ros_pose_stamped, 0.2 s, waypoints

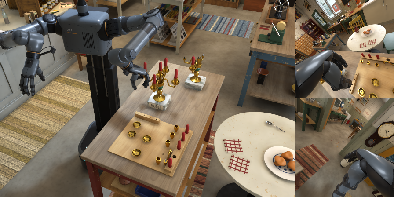R 609 -30 423, 0 0 -100, 100 0 0, 96, tips 17 -13 122, 29 106 123, 6 107 125, -18 107 121. L 439 454 380, 1 1 -100, 63 -78 0, 39, tips 17 -19 123, 26 -74 125, 6 -74 124, -13 -40 67. Base. Camera 1518 742 1205, -76 -17 -63, -22 97 0
right_pose: {position: {x: 0.6089, y: -0.0295, z: 0.4226}, orientation: {x: -0.707, y: -0.707, z: 0.000, w: 0.002}}
right_gripper: {position: 0.0960}
right_thumb: {thumb_x: 0.0169, thumb_y: -0.0127, thumb_z: 0.1219}
right_index: {index_x: 0.0291, index_y: 0.1060, index_z: 0.1235}
right_middle: {middle_x: 0.0056, middle_y: 0.1070, middle_z: 0.1246}
right_ring: {ring_x: -0.0180, ring_y: 0.1068, ring_z: 0.1211}
left_pose: {position: {x: 0.4391, y: 0.4541, z: 0.3798}, orientation: {x: -0.942, y: -0.335, z: -0.004, w: 0.002}}
left_gripper: {position: 0.0387}
left_thumb: {thumb_x: 0.0165, thumb_y: -0.0190, thumb_z: 0.1233}
left_index: {index_x: 0.0260, index_y: -0.0743, index_z: 0.1251}
left_middle: {middle_x: 0.0056, middle_y: -0.0740, middle_z: 0.1243}
left_ring: {ring_x: -0.0131, ring_y: -0.0400, ring_z: 0.0667}
base: {forward: 0.0000, left: 0.0000, turn_left: 0.000}

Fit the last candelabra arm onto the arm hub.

right_pose: {position: {x: 0.6065, y: -0.0281, z: 0.4238}, orientation: {x: -0.707, y: -0.707, z: 0.000, w: 0.000}}
right_thumb: {thumb_x: 0.0168, thumb_y: -0.0127, thumb_z: 0.1219}
left_pose: {position: {x: 0.4367, y: 0.4555, z: 0.3801}, orientation: {x: -0.942, y: -0.335, z: -0.005, w: 0.001}}
left_gripper: {position: 0.0385}
left_thumb: {thumb_x: 0.0164, thumb_y: -0.0191, thumb_z: 0.1233}
left_index: {index_x: 0.0259, index_y: -0.0738, index_z: 0.1250}
left_ring: {ring_x: -0.0133, ring_y: -0.0400, ring_z: 0.0668}
base: {forward: 0.0104, left: -0.0002, turn_left: -0.049}
